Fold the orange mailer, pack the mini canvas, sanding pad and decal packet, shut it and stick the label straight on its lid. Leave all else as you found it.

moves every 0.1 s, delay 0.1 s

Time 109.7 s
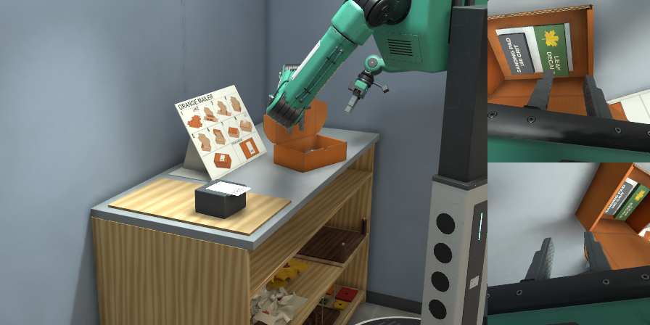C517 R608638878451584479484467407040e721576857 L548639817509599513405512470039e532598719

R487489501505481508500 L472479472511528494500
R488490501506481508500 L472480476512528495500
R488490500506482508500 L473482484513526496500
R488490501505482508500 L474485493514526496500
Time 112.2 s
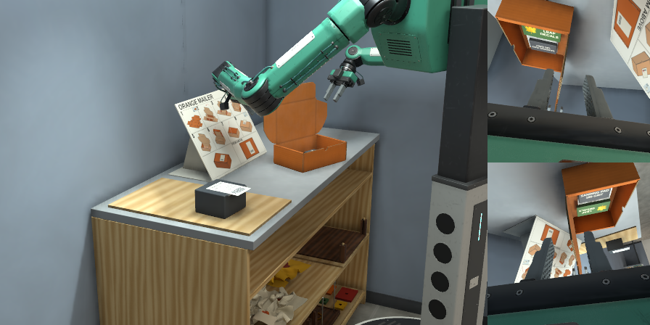C517 R591628880450574455563496423040e701577861 L518626822553574541437503577039e518586711

R483527485501499501500 L521525510
R484524486501499501500 L519523510
R491514490 L511513506
L504503501
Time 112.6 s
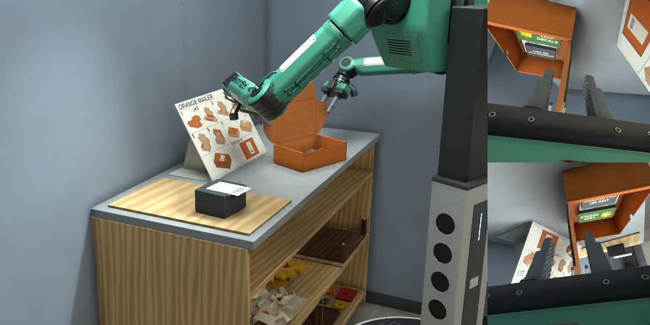C517 R584638875450574455565498424040e694582858 L526636826553574541436503577039e523590713

R501499499
R501499499500500500474 L501499498500499501474
hold
L500499499500500500500
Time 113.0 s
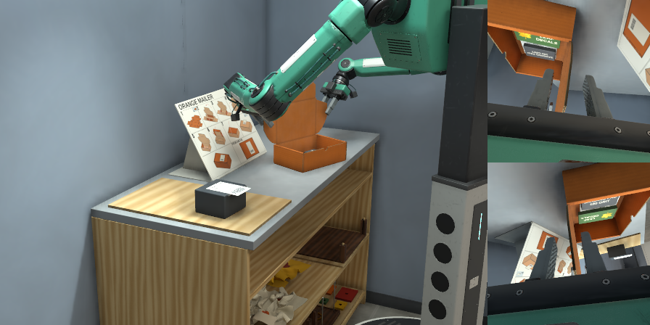C517 R584638875450574455565498424014e694582858 L526636826552575542435502576019e523591713

hold
hold
R501498499501500500486 L501499499501500500486
hold
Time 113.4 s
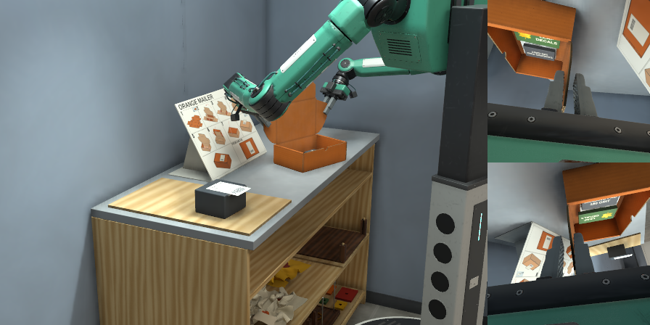C517 R584638875450575456565498424002e694582858 L525636826552574542435502576002e523591713

R501499499500500500500 L501499499500500500500
L501499499
hold
hold
hold
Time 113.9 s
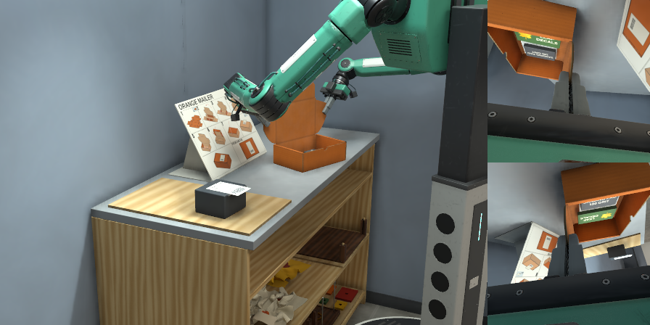C517 R584638875450574456565498424002e694582858 L526636826552574542435502576002e523591713

hold
R501498499 L501499498
hold
R501498499
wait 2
R504498495500513500500 L504499495500487500500
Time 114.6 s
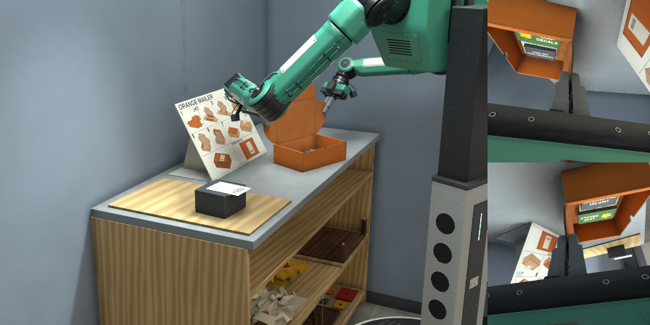C517 R584638875450575456565498424002e694582858 L526636826552574542435502576002e523591713

R506499492500526500500 L508499492499475500500
R508499488501530500500 L511499491499470501500
R506498488501530500500 L511499493500470501500
R503499489500530500500 L510499495499470501500
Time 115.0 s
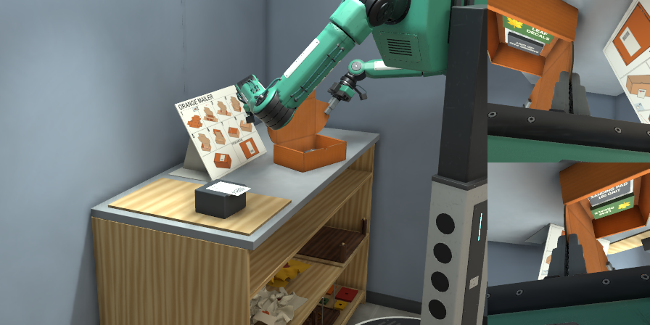C517 R587637870437575481528499404002e710584854 L530635823530575560410501544002e528595698

R501500489500530499500 L509500497499470500500
R500499489500530499500 L510500499499470500500e532523494
R500499489500529500500 L512500499499471501500e540527501
R499500489500529500500 L512500500500471501500
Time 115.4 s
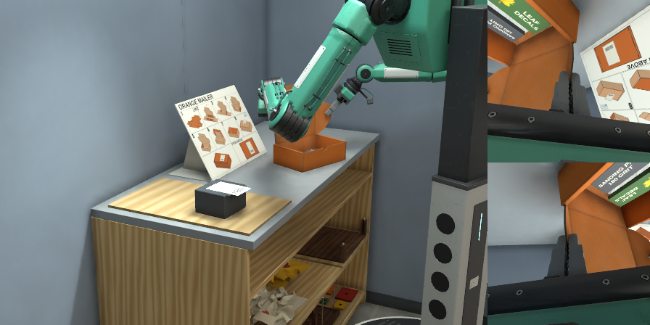C517 R587637866435576511483499402002e714592845 L534635822500576566400501499002e541605693

R498499489500530500500 L512499501500470500500
R496500490500530500500 L511499502500470500500
R495500491500530500500 L510500504499471501500
R494500492500530500500 L510500505499471501500
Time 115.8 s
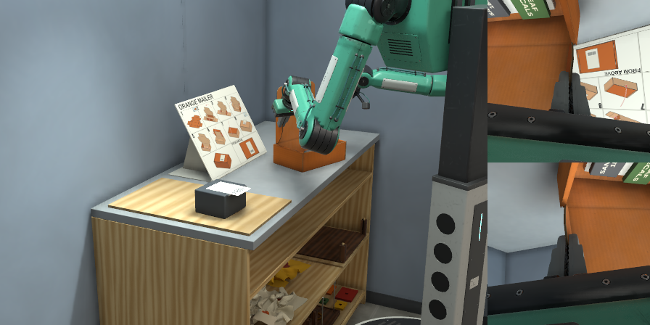C517 R585637861447576539441500419002e705606827 L539635823471576559411500455002e564615701

R495500492501528501500 L510500504501472502500
R502504490507517507500 L509504497508483507500
R509507488515506513500 L509508489515494513500
R513510487519501516500e533506470 L510511484518499516500
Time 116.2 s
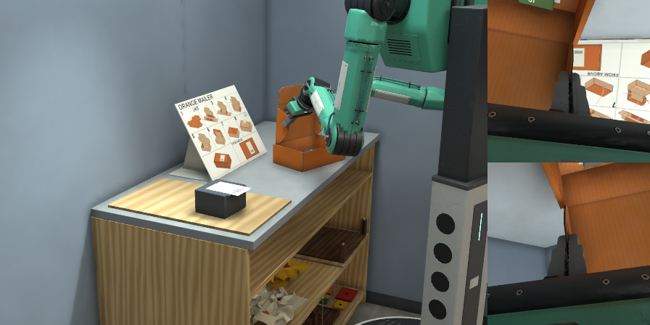C517 R584639857452565559422499438002e702613811 L543637823450565557426501433002e581619700

R513511488519501516500e528505468 L510512485518499517500
R511513491519501516500e521505462 L508514487518499517500
R509515493518501515500e513505461 L506516489517499516500e527498480
R509517493517501514500e507503476 L505518490516499515500e509498487
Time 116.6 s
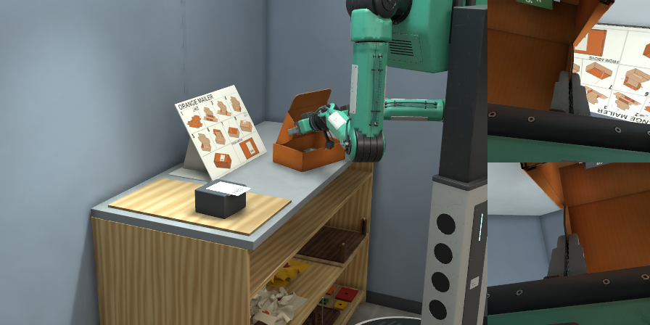C517 R589645853440533573422498437002e712615796 L547643818438533571425502433002e592618687

R508517493516502514500e502501495 L505517491516499515500e491499494
R505512495512501511500e498500502 L503512494512499511500e488500499
L501505497506499505500e494500501
Le499500501
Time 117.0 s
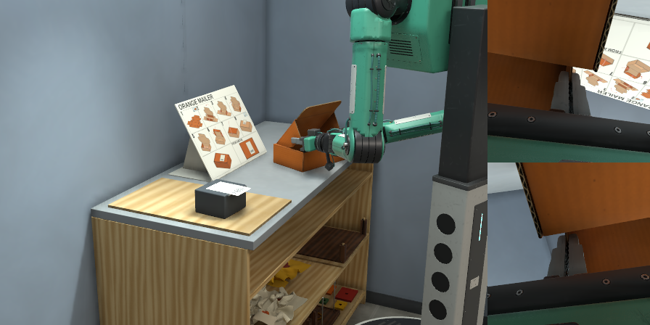C517 R590650851437511577422498437002e712616795 L549648816434511575425502434002e589618685

hold
R502499499500501500528
L499500498
hold
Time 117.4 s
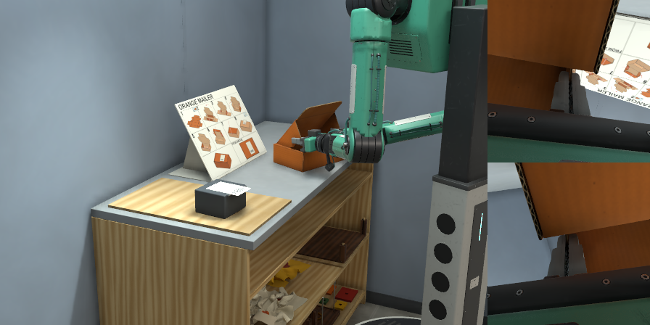C517 R591650851438510577422498437023e712616795 L548648816434511574426502433002e589618685

hold
hold
R510497488500499499500
R525494471500499498520
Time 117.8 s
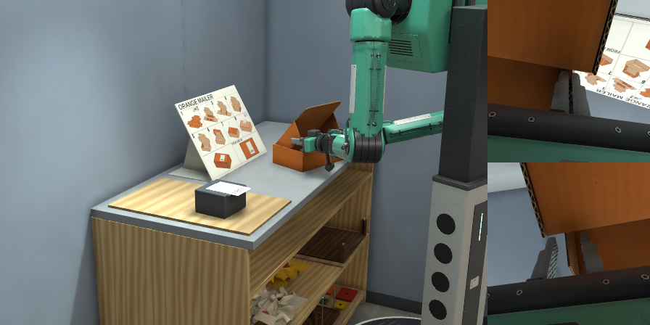C517 R592649849437511577422498437030e714615794 L548648816434511574426502433002e589618685

R532488469498496492500
R529480480496491483500e542485502
R523474490494488477500e538481525
R519474495494487475500e529477546
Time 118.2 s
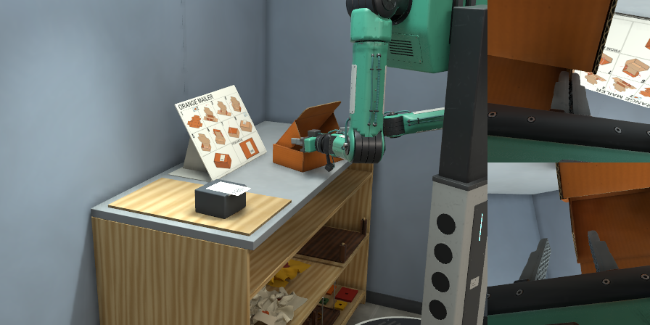C517 R605642839434531569431511429050e732609795 L548648815434511574426502433002e589618685

R516476496494486475500e519475559
R516476495493486475500e511473562
R513476495493485476500
R508477495494483477500
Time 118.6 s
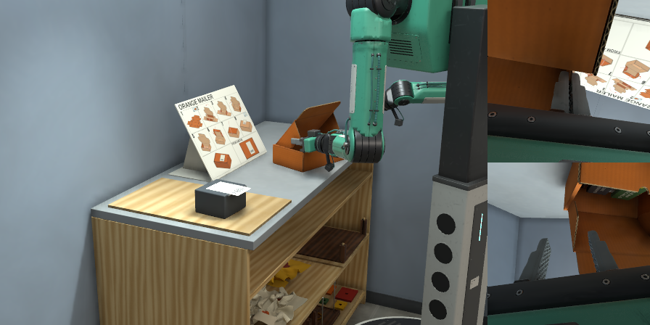C517 R611631837438561550454524414050e737598820 L548648816434511574426502433002e589618685

R501479497494481478500
R494480499494479479522
R486483500493478481500
R479484501493477484500
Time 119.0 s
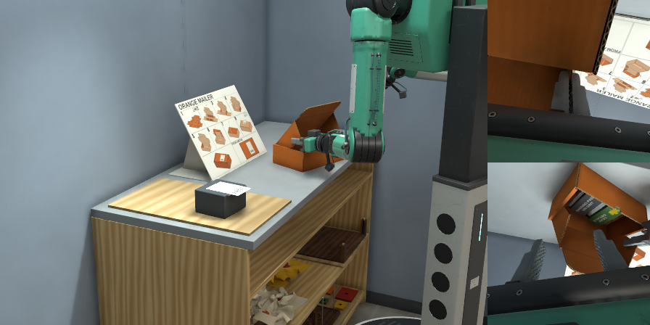C517 R609623837449582525491523403072e727589841 L548648816434511574426502433002e589618685

R474485502493476485500
R471485502492476486500
R470485502492476487500
R471485502492476487500
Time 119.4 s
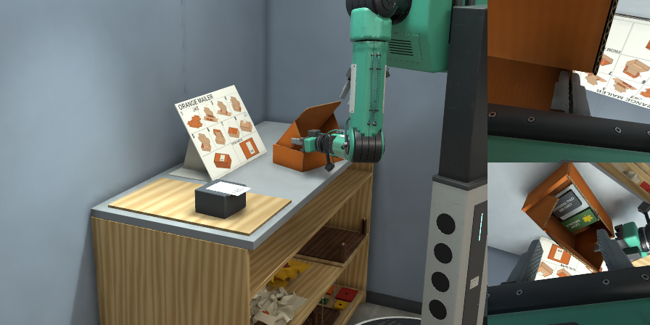C517 R597617838464593498530510405072e707583855 L548648816434511574426502433002e589618685

R470486501492475487500
R468487499492475487500
R463497493494481490500
R458511485497489494500
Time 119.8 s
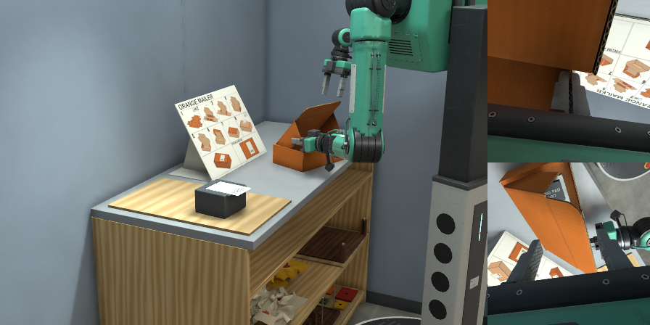C517 R582613838485596478561491421072e681577861 L548648816434511574426502433002e589618685

R469514484499495497500
R487506491
hold
hold
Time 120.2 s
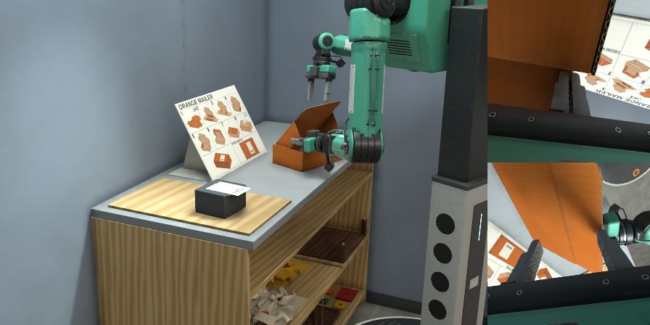C517 R574617834490596476564488424072e671578858 L548648816434511574426502433002e589618685

hold
hold
R500500499
R499500499
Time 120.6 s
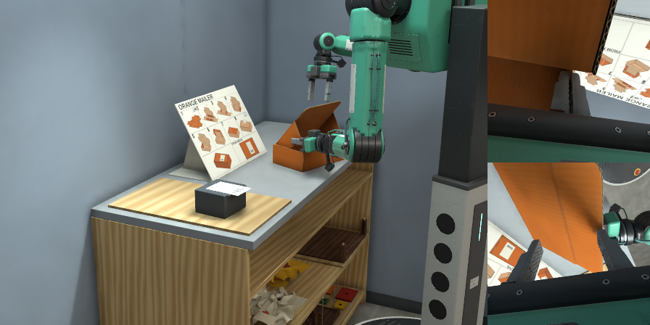C517 R574617835489596476564488424072e671579858 L548648816434511574426502433002e589618685

R500500499
hold
hold
R500501500
R498507502500499500500
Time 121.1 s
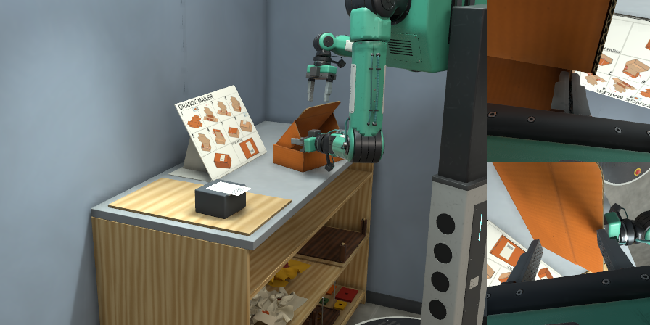C517 R574617835489596476564488424072e671579858 L548648816434511574426502433002e589618685

R498514502500498500500
R503517496500498500500
R508519491
R509522491
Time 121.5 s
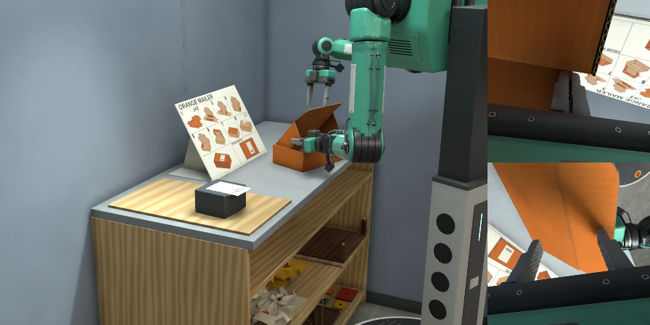C517 R574623835490596475566488426072e672581857 L548648816434511574426502433002e589618685

R506524494
R502523497
R498521501
R496520504
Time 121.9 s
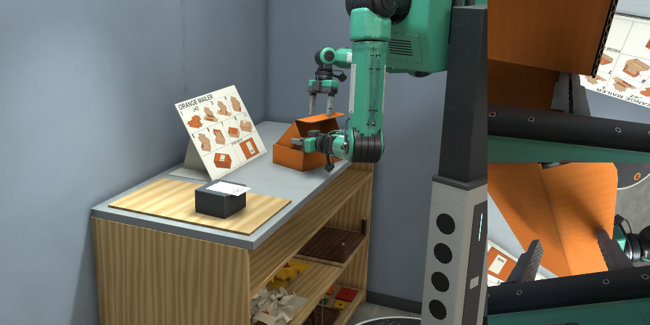C517 R576633833490596475566488426073e673584854 L548648816434511574426502433002e589618685

R495517505501500502500
R495511504506500506500
R497505501511501510473
R498501499514501512500
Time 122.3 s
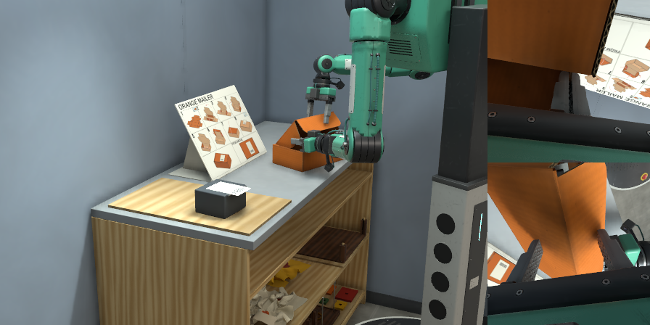C517 R574638835485597480566495425073e675586853 L548648816434511574426502433002e589618685

R498499499513500512500
R500501497507499507500
hold
hold
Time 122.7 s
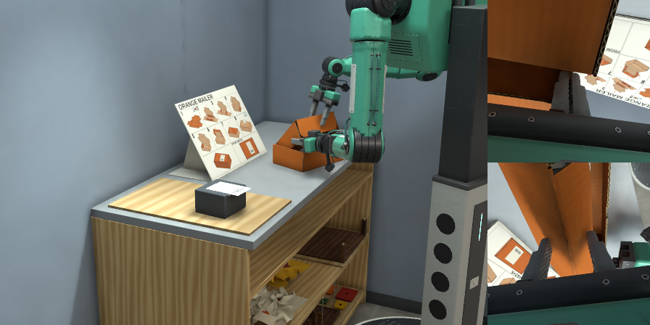C517 R573638835473596494566514426047e679587853 L548648815434511574426502433002e589618685

hold
hold
hold
L501498499501501501528
hold
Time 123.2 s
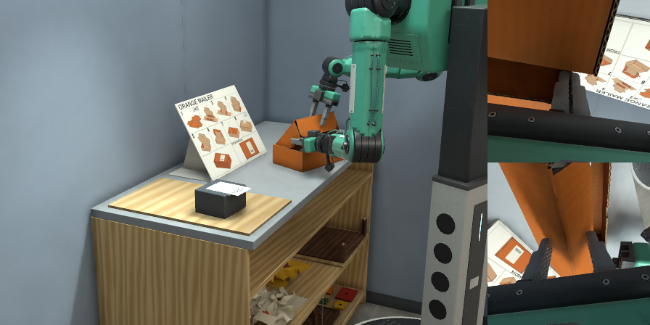C517 R573638835473596494566514426047e679587853 L548648816434511574426502433002e589618685

L501499499500500500500
hold
L507498489500500498500
L518495472499501495500
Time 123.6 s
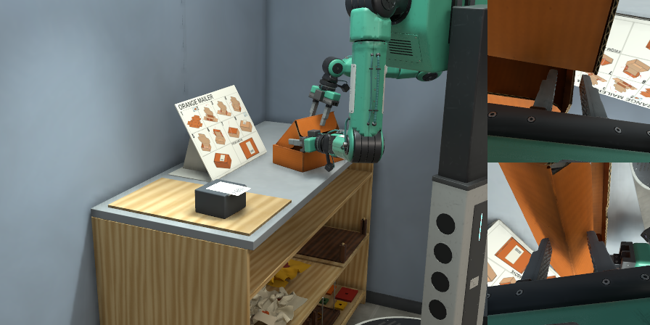C517 R573638835473596494566514426047e679587853 L548648816434511574425502433030e589618685

R500500499501501500500 L517495467498503490470
L501498475496504484500e511493472
R500500499500500500500 L488499485495505480500e498494481
L484499490496506479500
